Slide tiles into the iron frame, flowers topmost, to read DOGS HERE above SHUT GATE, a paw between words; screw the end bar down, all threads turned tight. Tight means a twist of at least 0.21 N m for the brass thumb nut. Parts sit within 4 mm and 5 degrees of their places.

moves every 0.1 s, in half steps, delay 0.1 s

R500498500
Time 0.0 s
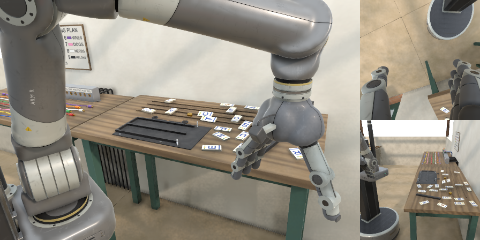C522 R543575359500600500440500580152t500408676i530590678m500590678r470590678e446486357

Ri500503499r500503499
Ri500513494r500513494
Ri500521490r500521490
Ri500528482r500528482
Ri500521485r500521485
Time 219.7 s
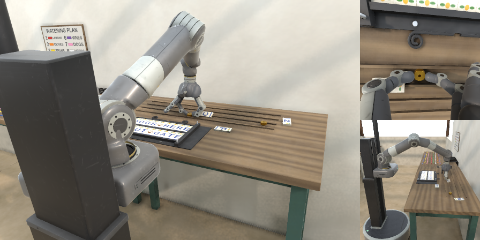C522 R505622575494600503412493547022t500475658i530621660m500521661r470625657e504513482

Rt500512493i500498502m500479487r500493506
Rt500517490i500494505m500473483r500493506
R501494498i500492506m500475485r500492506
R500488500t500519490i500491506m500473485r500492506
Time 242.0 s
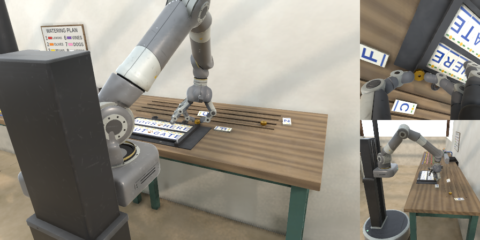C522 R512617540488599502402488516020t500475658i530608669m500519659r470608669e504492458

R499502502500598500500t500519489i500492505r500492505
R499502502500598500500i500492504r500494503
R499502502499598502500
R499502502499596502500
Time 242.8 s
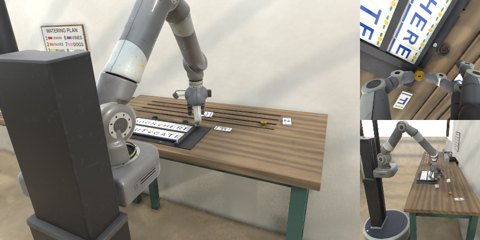C522 R513617540501599512510488599020t500476658i530595676m500519659r470596676e485482463

R500502500498594499500
R500500500500592500500
R500500500500594500500
R500500500500598500500
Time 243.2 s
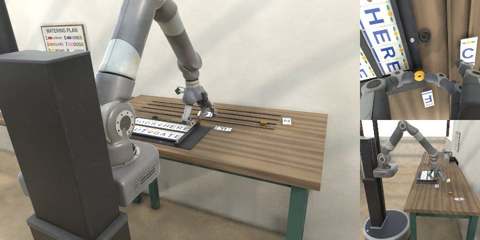C522 R513617540509599508573488567020t500476658i530594676m500519659r470596676e475481468

R500500500500602500500
R500500500498604499500
R498500499498608499500
R498500499500610500500
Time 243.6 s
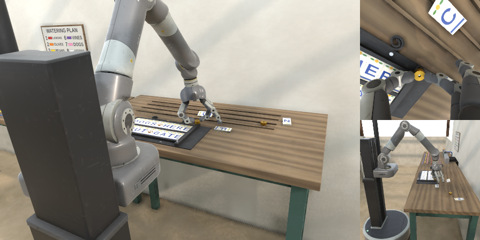C522 R513617540512599499599488496020t500476658i530594676m500519659r470596676e466484476

R498500499500612500500
R498500499500612500500
R498500499500612500500
R498500499500612500500e489522528
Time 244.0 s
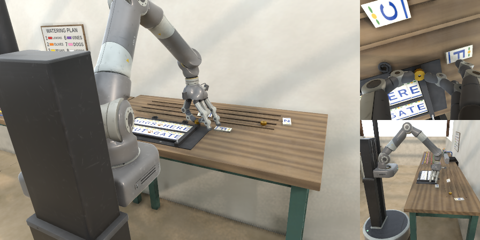C522 R513617539507599490561488422020t500476658i530594676m500520659r470596676e460488483

R498500499498612499500
R498500499498612499500
R498500499500612500500
R498500499500610500500
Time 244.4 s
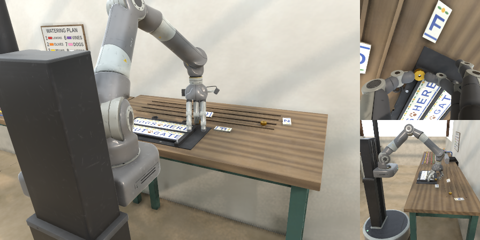C522 R512617539497599488479488403020t500476658i530594676m500519660r470596676e457493489

R498500499500576500500
R498500499500530500500
hold
hold
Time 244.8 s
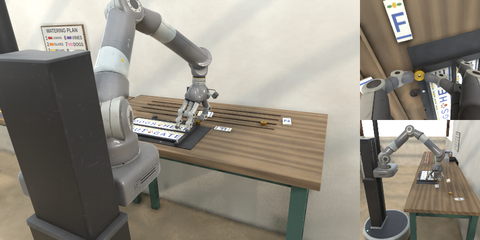C522 R512617539491599492430488430020t500476658i530594676m500519660r470596676e454495491

Rt500513493m500481491r500499500
Rt500503498m500495498r500499500
Rt500499500m500501500r500501500
Rt500497500m500502500r500501500
Rm500503500
hold
R500500500500486500500t500499500
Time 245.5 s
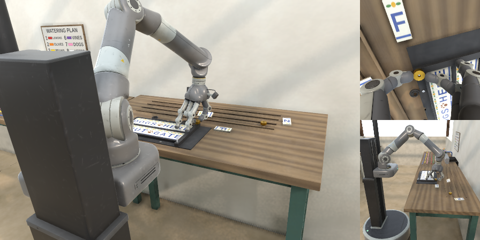C522 R512617539491599491430488429025t500473658i530594676m500521660r470596676e454495491

R500498500500442500500
R500496500500402500500
R500496500500390500500t500501500i500509496m500501500r500508496e518480479
R501498498501388498500i500517491r500517490
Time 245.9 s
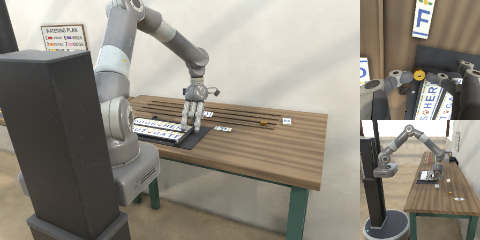C522 R512617539496599488475488404026t500472658i530595676m500522660r470596676e456494490

R503498500501388498500i500517491r500518489
R500496500500388500500t500501500i500516490r500516490
R500498500500388500500i500511492r500511493
R502498501500388500500t500501500i500509493r500508494
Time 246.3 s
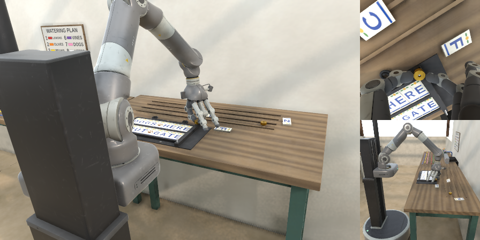C522 R513617539507599490558488419026t500473658i530614666m500523660r470616664e460489484

R500498500500388500500
R500496500500390500500i500504497r500504496
R500496500500392500500i500503497r500505496
R500498500500394500500
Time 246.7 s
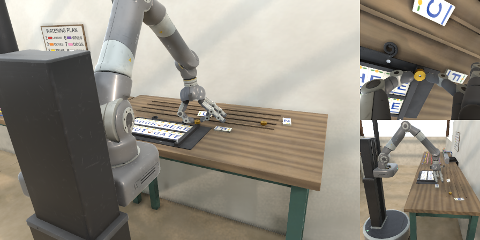C522 R513617540512599499599488492026t500474658i530622660m500523660r470619662e464484477

R501498498500398500500i500501499
R501498498499402502500r500504496
R500498500500404503500i500503497
R500498500502406501500i500505496r500503497
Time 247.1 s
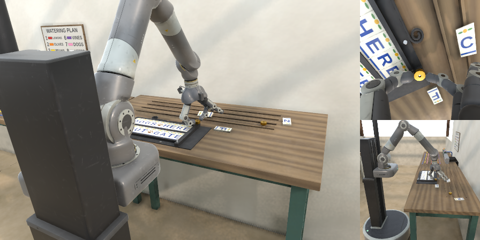C522 R513617540510599507575488565026t500474658i530621661m500523660r470622660e472481470

R501498498500408500500r500503497
R500498500500408500500r500503497
R499500502499408502500i500504496
R500498500499408502500
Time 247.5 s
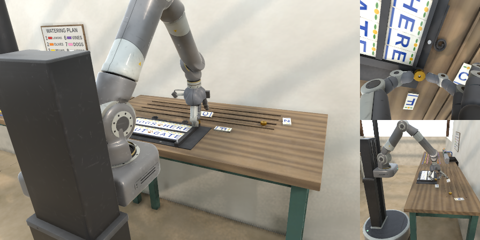C522 R512617540502599512514488598026t500474658i530622659m500523660r470620661e482481464

R502498501500408503500i500503497r500503497e558518478
R500498500500406503500i500503497
R501498498500404500500t500501500i500503497r500503497
R500500500500402500500r500503497
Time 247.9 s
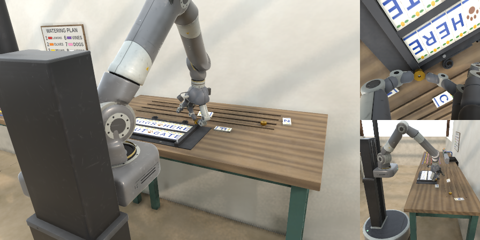C522 R512617540493599510445488582026t500474658i530622660m500523660r470619662e493485460

R499500502499402502500r500503497
R500500500499404502500i500503497r500507494
R500498500500402500500
R500498500500398500500r500507494
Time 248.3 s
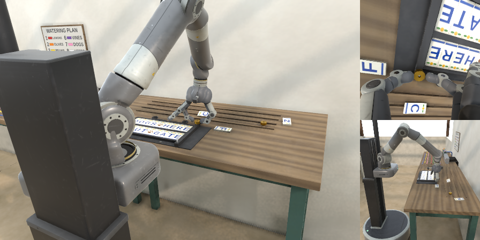C522 R512617540488599502403488522025t500474658i530620661m500523660r470619662e502491459

R497500500499394502500i500503497e551546496
R497500500499394502500t500501499e575566483
R501498498500428500500i500503497e557552485
R500498500i500503497
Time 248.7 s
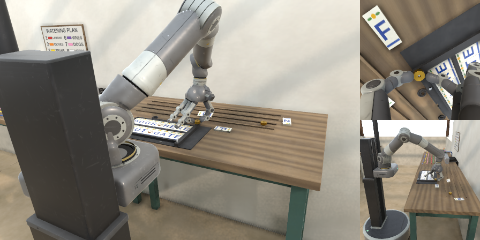C522 R512617539489599493416487447026t500474658i530619662m500523660r470625657e513500457

R496498502500496500500i500506494
hold
Ri500507494
Rm500498500
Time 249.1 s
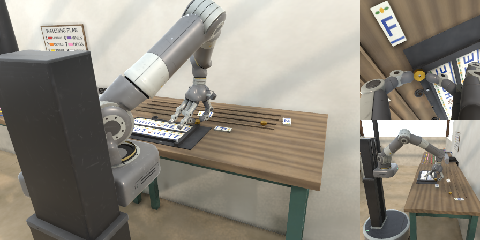C522 R512617540490599493419488442025t500474658i530619662m500523660r470625657e516503457

Rt500500501m500495500
hold
Rm500499500
Rt500506497i500500499m500493496r500499501
Rt500513493i500497503m500482490r500495504
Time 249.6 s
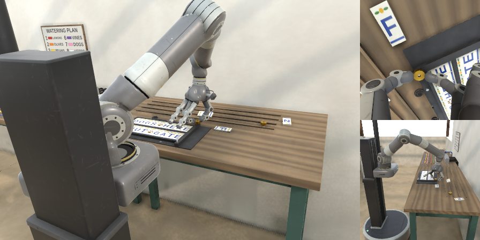C522 R512617539490599493419488443023t500474658i530623658m500520660r470625657e516503457

R500500500500504500500t500519489i500493506m500473483r500492507
R498500499500538500500i500492506m500475485r500492507e471474509
R498502499498584499500t500519490i500491507m500473485r500492506e432442521
R498500499498606499500i500492505r500492506e427442521
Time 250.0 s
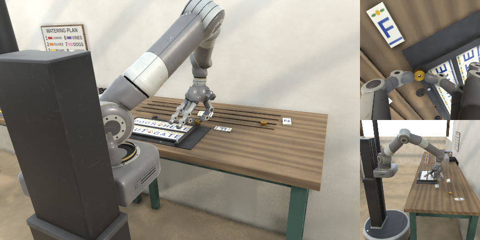C522 R512617540489599494413487453021t500475657i530617664m500519659r470618663e513500457

R498500499500606500500t500519490i500493505r500492505
R498500499500602500500r500492505
R498500499500600500500i500493504r500493504
R498502499500600500500i500497502m500473484r500493504
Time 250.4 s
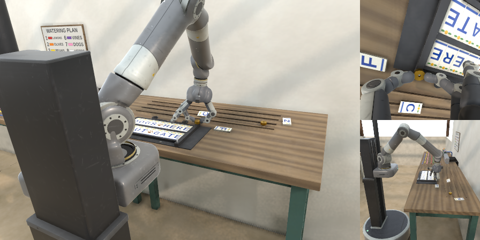C522 R512617540488599504405488530020t500476658i530609670m500519659r470608670e501490459

R498502499500600500500t500519489r500493504
R498502499498598499500i500498501r500494503
R498502499498596499500i500499500r500495502
R497500500500596500500
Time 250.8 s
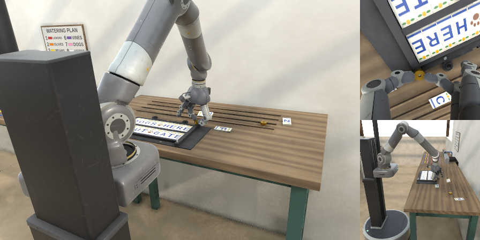C522 R512617540495599511452488587020t500476658i530605672m500519659r470601674e492485460

R498500499500596500500i500498501r500496501
R497502500500594500500i500496502r500497501
R497502500500594500500
R497500500500594500500
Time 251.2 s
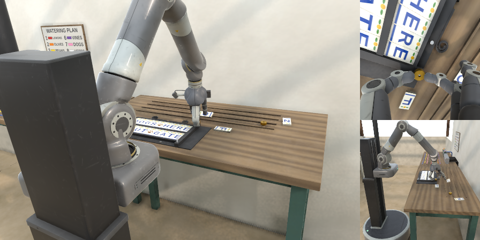C522 R513617540503599512522488597020t500476658i530602673m500519659r470595676e482482464

R497500500500594500500i500497501
R499500502500596500500
R499500502500598500500i500497501
R499502502500600500500i500497501
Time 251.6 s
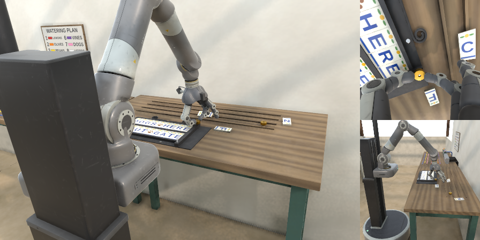C522 R513617540510599507581488557020t500476658i530598675m500519659r470595676e472481470

R500500500500604500500
R500500500500608500500
R500500500500612500500
R500500500500612500500
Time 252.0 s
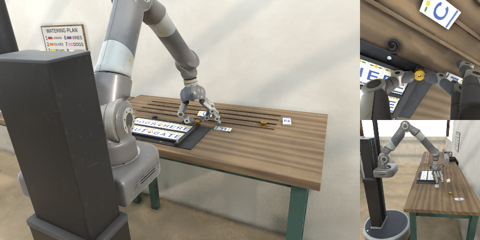C522 R513617539512599498598488482020t500476658i530595676m500519659r470595676e463484478

R500500500500612500500
R500500500500612500500
R500500500498612499500
R500500500498612499500
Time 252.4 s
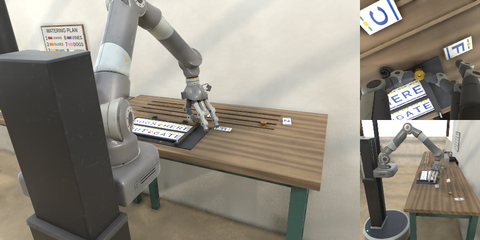C522 R513617539506599489549488413020t500476658i530595676m500519659r470595676e458490485

R500500500500612500500
R500500500501612498500e492518519
R498500499501612498500
R498500499500590500500
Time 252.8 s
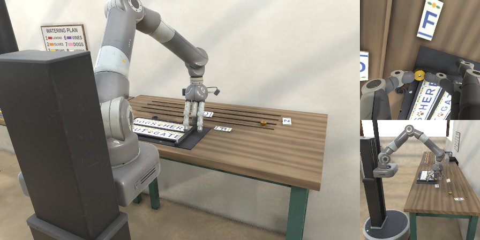C522 R512617539496599488465488407020t500476658i530595676m500519659r470595676e455495490

R498500499500544500500
R498500499500510500500
R498500499500500500500
hold
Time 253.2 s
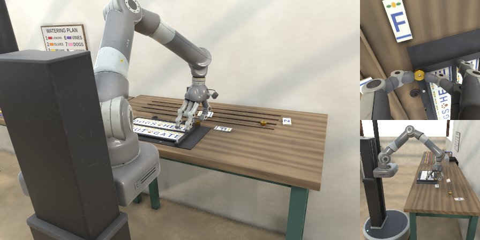C522 R512617539491599491430488430020t500476658i530595676m500519659r470595676e453496492

Rt500511494m500484492
Rt500501500m500498500
Rt500499500m500501500
Rt500497500m500503500
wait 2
R500498500500478500500t500499500
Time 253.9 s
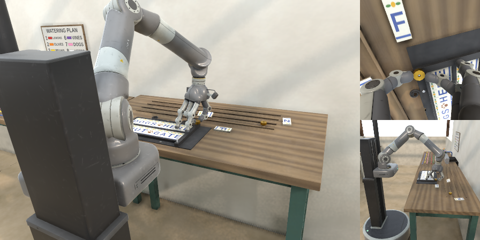C522 R512617539491599491430488430025t500473658i530595676m500522660r470595676e453496492

R501498498500432500500
R501498498500398500500
R500496500500388500500
R502496501500388500500t500501500i500512494m500501500r500512494
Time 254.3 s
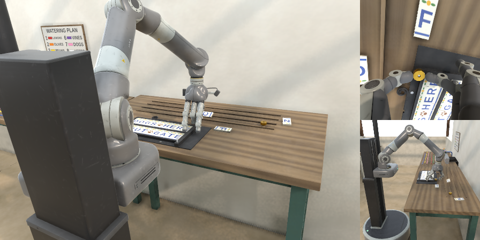C522 R512618539497599488479488403026t500472658i530595676m500522660r470595676e455494490

R502498501500388500500i500520489r500517491
R501498498500388500500i500520488r500517490
R498498499500388500500t500501499i500516489r500515490
R500496500500388500500i500511491r500513491
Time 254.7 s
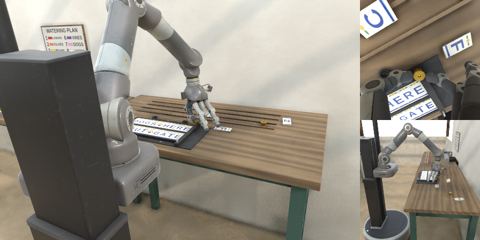C522 R513618539507599490561487422026t500473658i530614666m500523660r470611667e458490485

R502496501500390500500t500501500i500508494r500510493
R500498500500390500500r500506495
R500498500500392500500i500503498
R500498500502396501500r500502498
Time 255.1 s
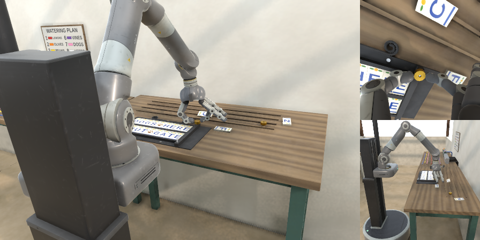C522 R513617540513599499599487496026t500474658i530624658m500523660r470622659e463484478

R500498500500400503500r500505496
R501498498499402502500i500501499r500503497
R500498500500404500500r500503497
R500498500502406501500
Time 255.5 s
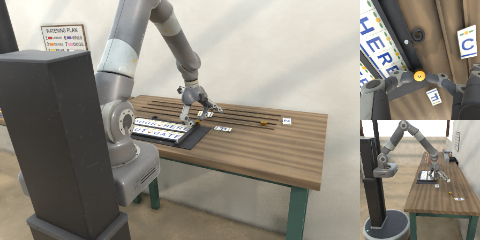C522 R513617540509599508573488567026t500474658i530623658m500523660r470623658e471482471

R501498498502408501500t500501500i500502498
R503498500500408500500
R500498500499408502500e556512477
R500498500499408502500
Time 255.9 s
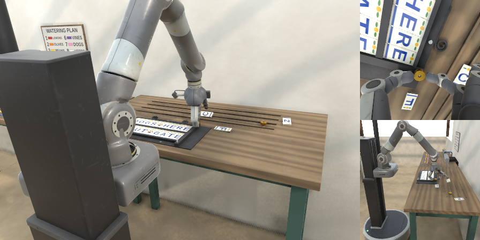C522 R512617540502599512510488599025t500474658i530623659m500523660r470624657e481481465

R501498498500406500500
R499498502500404500500i500503497
R499498502499404502500
R500500500499404502500
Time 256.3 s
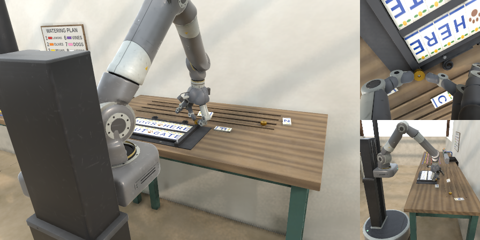C522 R512617540494599510441489580025t500474658i530623659m500523660r470624657e492485461

R502500501499404502500
R499500502499402502500
R498500499499400502500
R498498499500400500500t500500499
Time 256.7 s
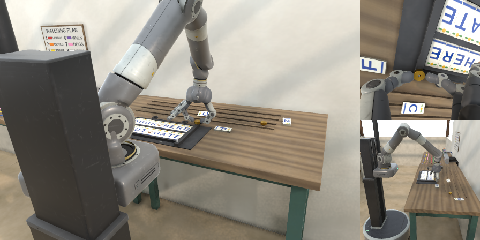C522 R512617540488599502402488517025t500474658i530622659m500523660r470624657e501490460

R500498500500398500500e530528505
R497500500499400502500e549544495
R500500500499434502500e543538492
R501498498500476500500t500501500
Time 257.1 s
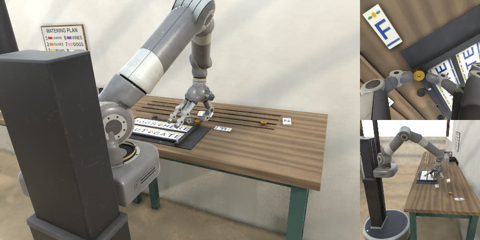C522 R512618539489599493417487446026t500474657i530622659m500523660r470624657e509497459

R497498500
hold
Ri500502498m500498500
R500498500t500500501m500495500
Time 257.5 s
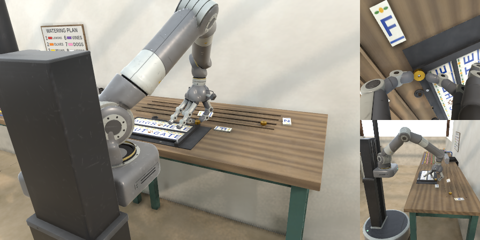C522 R512618539490599493419488442025t500474658i530622659m500523660r470624657e511499459

hold
Ri500503497m500495500
Rt500502499m500498499
Rt500510495i500501499m500487493r500495504
Rt500517491i500497502m500478486r500493506
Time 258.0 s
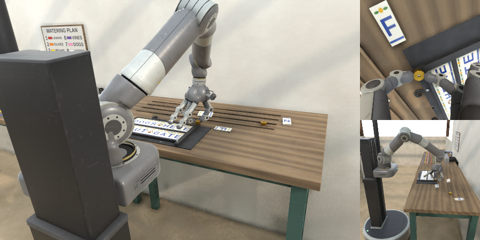C522 R512617539490599493419488443022t500474658i530621660m500519660r470624657e511499459

Rt500519490i500494505m500473483r500493506
R500498500500504500500i500493506m500474484r500492506
R500498500500536500500t500519490i500495504m500472483r500492506
R500500500500576500500i500495503r500492506e481480497
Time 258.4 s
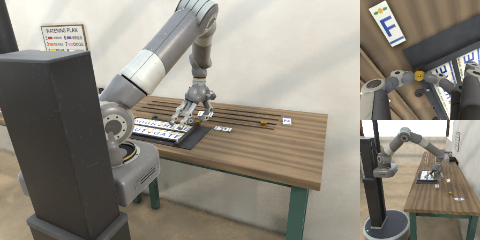C522 R512617540490599493416488447019t500476658i530613667m500518659r470616664e511499459

R500500500500598500500r500492505
R498500499498602499500i500496502r500492505e455464506
R498500499500602500500t500519489i500494504r500492505e447462513
R498500499500602500500i500493504r500492505e443464515
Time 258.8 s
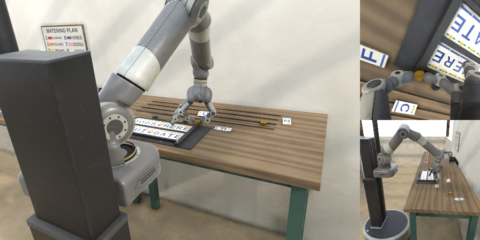C522 R512617540488599502402488517019t500476658i530608670m500518659r470606671e505493459

R500500500500600500500i500493504r500492504
R500500500500598500500i500497501r500495502
R500500500500596500500i500497501r500497501
R500500500499594502500i500497501r500497501
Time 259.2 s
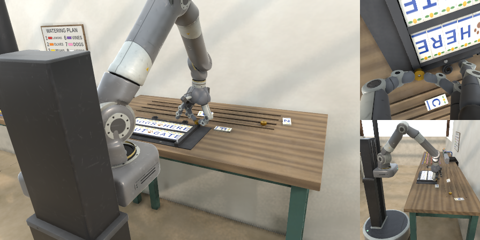C522 R512617540493599510442488581019t500476658i530601674m500519659r470598675e494486461

R498500499499594502500i500495502r500497501
R498500499500594500500
R498500499500594500500i500496502
R500500500500594500500
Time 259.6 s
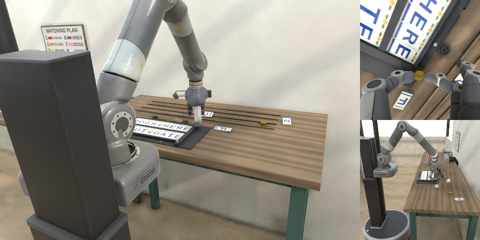C522 R513617540501599512510488599018t500476658i530596675m500518659r470595676e484482464

R500500500500594500500
R500500500498596499500
R500502500500598500500
R500502500500600500500
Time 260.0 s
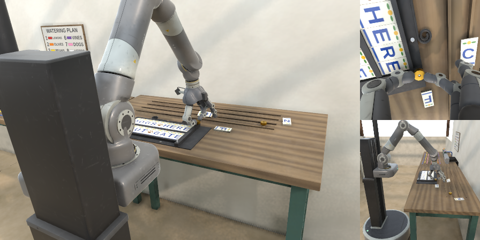C522 R513617540509599508573488568019t500476658i530594677m500518659r470595676e473481469

R500502500500604500500
R500502500500610500500
R501504498500612500500
R501506496497598500500
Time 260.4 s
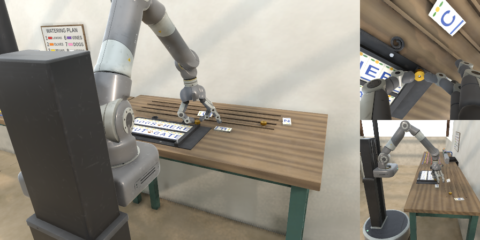C522 R513617540512599500599488495019t500476658i530594677m500519660r470595676e464483476

R498506496498554499500
hold
R498506496500504500500
hold
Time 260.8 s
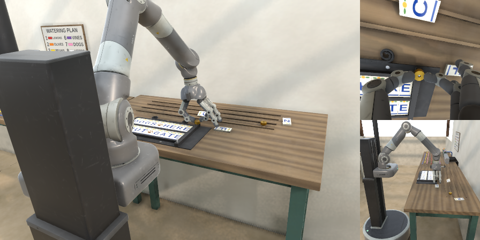C522 R513617540512599496592487463019t500476658i530594677m500518660r470595676e460486480

hold
R498506496499542502500
R498506496499574502500
R498506496497554500500
R497506495500522500500
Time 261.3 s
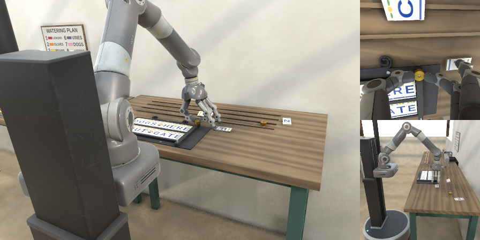C522 R513617540510599493579488440019t500476658i530594677m500519660r470595676e458488483

hold
hold
hold
R495508493497542500500
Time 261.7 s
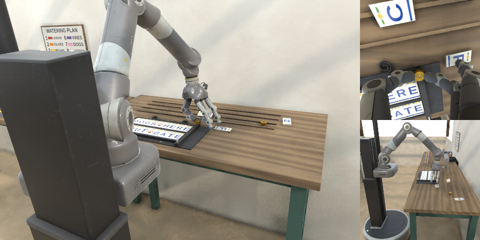C522 R513617540510599493574488434019t500476658i530594677m500519661r470595676e457488483

R495508493499574502500
R492508491499554502500
R487506491499522502500
hold
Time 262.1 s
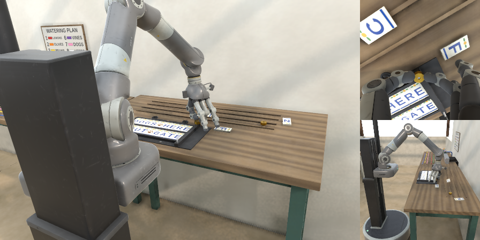C522 R515617540506599490548488413018t500476658i530594677m500518660r470595676e456491486

hold
hold
Rt500510495m500485492
R484504491t500500499m500499500
R484496491t500498500m500501500
